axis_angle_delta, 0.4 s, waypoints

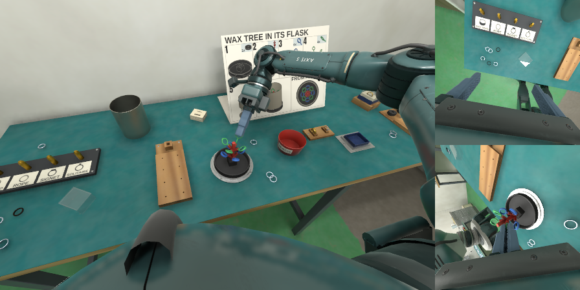R 457 -180 111, -51 50 -70, 51 -49 -71, 3. L 388 378 289, 0 0 -100, 0 -100 0, 110. Base. Head -15 48. Camera 105 -20 483, 64 -17 -75, -25 -97 0

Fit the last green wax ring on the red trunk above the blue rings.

right position: -0.2 0.3 -0.4; gripper: 0.0
left position: 0.0 0.0 0.0
base: 0.0 0.0 0.0
